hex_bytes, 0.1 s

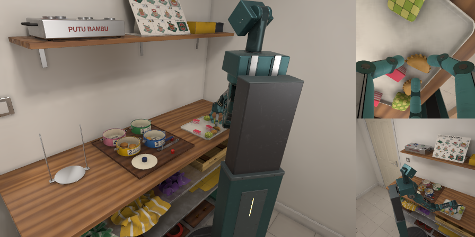R 308 707 1471, -1 100 0, 74 0 -67, 46, tips 0 -31 152, 27 16 152, -27 16 152. Base. Camera 760, 2 42 91, 100 -4 0

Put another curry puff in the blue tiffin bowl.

80480086D800800800B0F800800800800800800800800800800800800
